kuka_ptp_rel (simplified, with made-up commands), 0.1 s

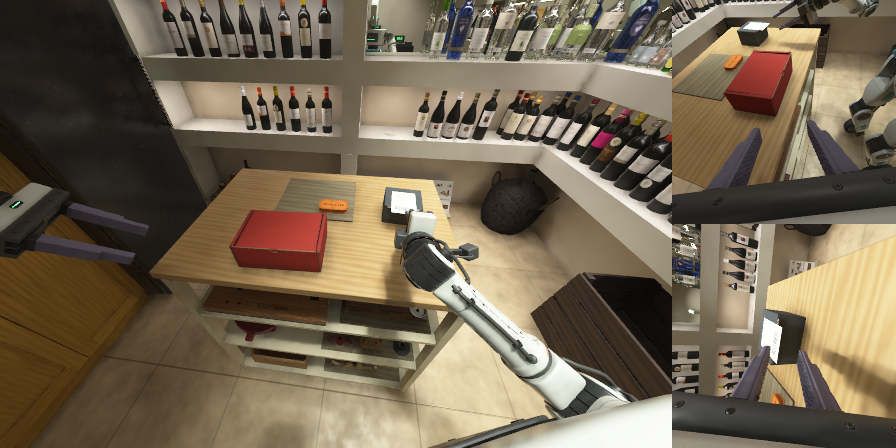R joints 10 30 -24 125 -21 -82 -35, 544 -320 98, 82 -39 -42, -38 18 -91, 42. L joints 67 49 -44 55 -68 99 -81, 551 302 173, 2 -77 -64, -100 -3 0, 70. Torso joints 387. Base. Head -14 42. Camera 151 -20 503, 72 -18 -67, -24 -97 0

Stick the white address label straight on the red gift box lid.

R: PTP_REL {A1 1.63, A2 -0.27, A3 0.16, A4 -3.14, A5 0.79, A6 1.86, A7 -0.10}
L: PTP_REL {A1 0.03, A2 -0.04, A3 -0.02, A4 -0.08, A5 -0.02, A6 0.01, A7 -0.03}
SET_base({forward -0.3, left 0.1, turn_left 0.02})
